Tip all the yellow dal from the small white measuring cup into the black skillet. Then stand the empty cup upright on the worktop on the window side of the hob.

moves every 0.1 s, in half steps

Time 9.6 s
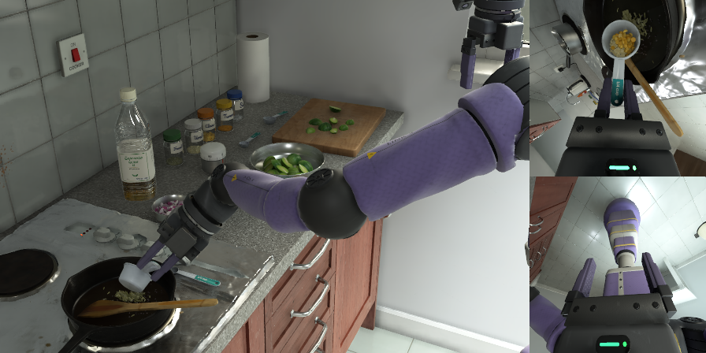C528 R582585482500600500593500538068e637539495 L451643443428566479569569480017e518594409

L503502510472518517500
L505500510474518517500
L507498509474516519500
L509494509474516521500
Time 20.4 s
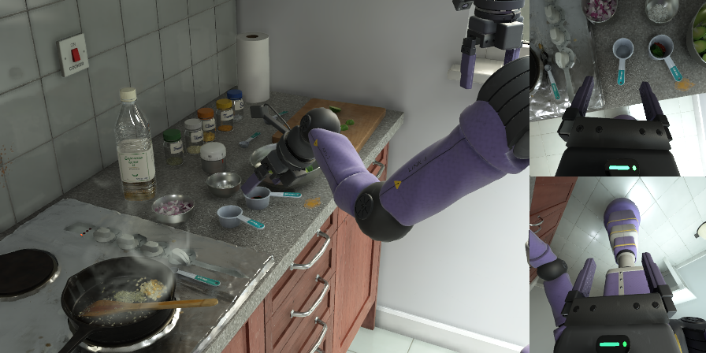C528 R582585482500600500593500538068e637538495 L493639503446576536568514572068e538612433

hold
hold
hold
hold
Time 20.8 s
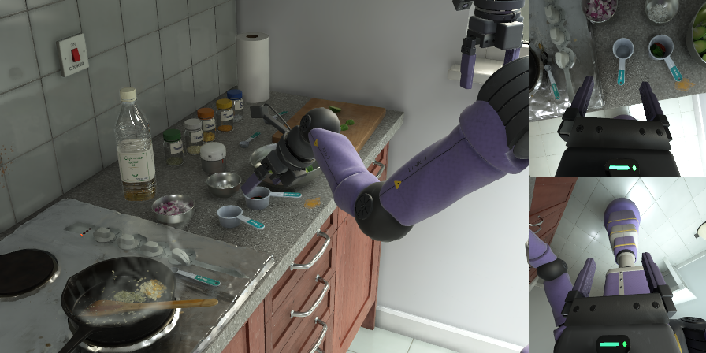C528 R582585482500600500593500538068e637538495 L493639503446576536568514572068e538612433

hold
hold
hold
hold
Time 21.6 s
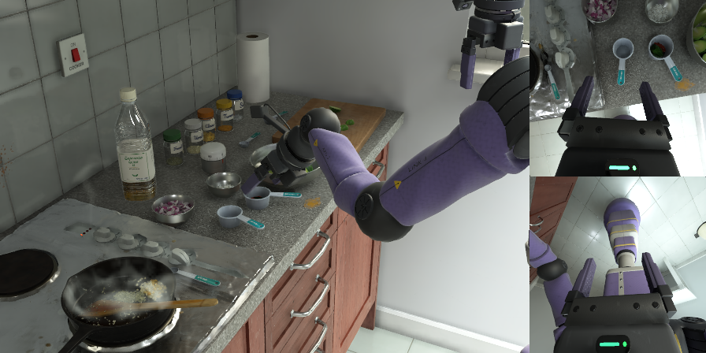C528 R582585482500600500593500538068e637538495 L493639503446576536568514572068e538612433

hold
hold
hold
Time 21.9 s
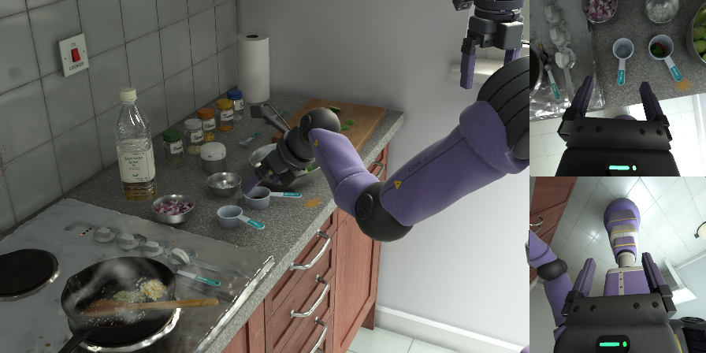C528 R582585482500600500593500538068e637538495 L493639503446576536568514572068e538612433

hold
hold
hold
hold
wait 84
done
